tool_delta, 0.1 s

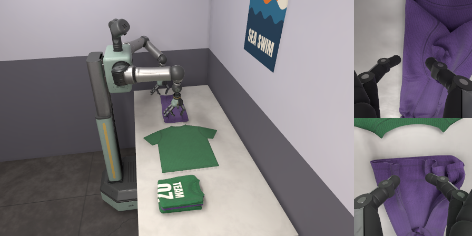R -11 1071 1723, 0 100 1, -99 0 -15, 40, tips 0 -30 145, 23 103 129, 0 28 147, -23 102 129. L -144 1057 2069, 1 100 0, 99 -1 15, 39, tips 0 30 145, 23 -103 129, 0 -27 147, -23 -102 129. Base. Camera 1939, -1 54 84, 100 1 0

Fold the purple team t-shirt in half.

R500500497500500500500t500500500i500500500m500500500r500500500 L500500497500500500501t500500500i500500500m500500500r500500500 B500500500
